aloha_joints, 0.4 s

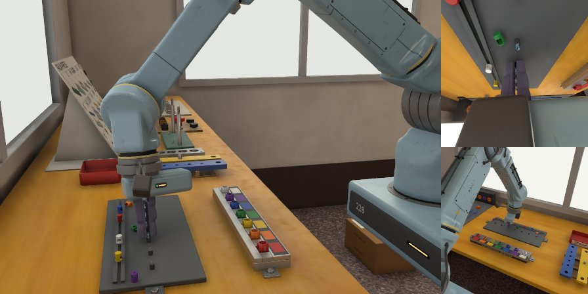R joints -7 48 -8 94 9 49 49, 609 43 28, -4 15 -99, -98 -21 0, 4. Torso joints 450. Base. Camera 626 693 321, -20 -95 -24, -98 21 -1
[-0.115, 0.831, -0.138, 1.644, 0.159, 0.864, 0.853, 0.05, 0.450, 0.000, 0.000, 0.000]

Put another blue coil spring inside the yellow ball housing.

[-0.119, 0.804, -0.142, 1.664, 0.154, 0.873, 0.853, 0.00, 0.450, 0.000, 0.000, 0.000]
